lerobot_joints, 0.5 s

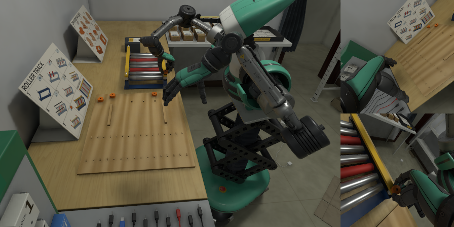R joints 131 43 -114 103 122 -114 -156, 426 -217 102, 0 1 -100, -84 -54 -1, 20, tips 15 31 123, 24 66 125, 7 67 124, -10 40 62, -21 39 57. L joints 132 88 -71 118 99 -96 23, 419 344 302, 0 0 -100, -99 16 0, 96, tips 15 12 123, 21 -106 124, 4 -106 125, -13 -107 122, -28 -104 102. Torso joints 147. Base. Camera 550 924 710, -11 -78 -62, -99 11 4
{"right_j1.pos": 130.7, "right_j2.pos": 42.9, "right_j3.pos": -114.1, "right_j4.pos": 103.4, "right_j5.pos": 122.1, "right_j6.pos": -114.0, "right_j7.pos": -155.6, "right_grip.pos": 21, "right_thumb_x.pos": 15.1, "right_thumb_y.pos": 31.3, "right_thumb_z.pos": 123.1, "right_index_x.pos": 23.6, "right_index_y.pos": 66.0, "right_index_z.pos": 124.8, "right_middle_x.pos": 6.5, "right_middle_y.pos": 66.7, "right_middle_z.pos": 124.4, "right_ring_x.pos": -9.7, "right_ring_y.pos": 40.4, "right_ring_z.pos": 62.4, "right_little_x.pos": -21.2, "right_little_y.pos": 39.3, "right_little_z.pos": 56.6, "left_j1.pos": 131.6, "left_j2.pos": 87.9, "left_j3.pos": -70.6, "left_j4.pos": 117.7, "left_j5.pos": 99.0, "left_j6.pos": -96.0, "left_j7.pos": 22.9, "left_grip.pos": 100, "left_thumb_x.pos": 15.1, "left_thumb_y.pos": 12.0, "left_thumb_z.pos": 123.1, "left_index_x.pos": 21.1, "left_index_y.pos": -105.7, "left_index_z.pos": 124.2, "left_middle_x.pos": 4.0, "left_middle_y.pos": -106.2, "left_middle_z.pos": 125.3, "left_ring_x.pos": -12.5, "left_ring_y.pos": -106.9, "left_ring_z.pos": 121.5, "left_little_x.pos": -28.1, "left_little_y.pos": -104.4, "left_little_z.pos": 102.2, "t1.pos": 147.4, "forward.pos": 0.0, "left.pos": 0.0, "turn_left.pos": 0.0}

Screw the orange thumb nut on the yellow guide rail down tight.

{"right_j1.pos": 128.8, "right_j2.pos": 49.5, "right_j3.pos": -113.3, "right_j4.pos": 98.6, "right_j5.pos": 133.9, "right_j6.pos": -105.9, "right_j7.pos": -126.4, "right_grip.pos": 5, "right_thumb_x.pos": 19.8, "right_thumb_y.pos": 68.3, "right_thumb_z.pos": 104.0, "right_index_x.pos": 20.6, "right_index_y.pos": 43.8, "right_index_z.pos": 116.7, "right_middle_x.pos": 5.5, "right_middle_y.pos": 43.6, "right_middle_z.pos": 114.4, "right_ring_x.pos": -9.6, "right_ring_y.pos": 40.9, "right_ring_z.pos": 57.3, "right_little_x.pos": -20.7, "right_little_y.pos": 40.1, "right_little_z.pos": 52.9, "left_j1.pos": 131.6, "left_j2.pos": 88.0, "left_j3.pos": -70.6, "left_j4.pos": 117.6, "left_j5.pos": 99.0, "left_j6.pos": -96.0, "left_j7.pos": 22.8, "left_grip.pos": 100, "left_thumb_x.pos": 15.1, "left_thumb_y.pos": 12.0, "left_thumb_z.pos": 123.1, "left_index_x.pos": 21.1, "left_index_y.pos": -105.7, "left_index_z.pos": 124.2, "left_middle_x.pos": 4.0, "left_middle_y.pos": -106.2, "left_middle_z.pos": 125.3, "left_ring_x.pos": -12.5, "left_ring_y.pos": -106.9, "left_ring_z.pos": 121.5, "left_little_x.pos": -28.1, "left_little_y.pos": -104.4, "left_little_z.pos": 102.2, "t1.pos": 147.5, "forward.pos": -0.3, "left.pos": -0.1, "turn_left.pos": 0.0}
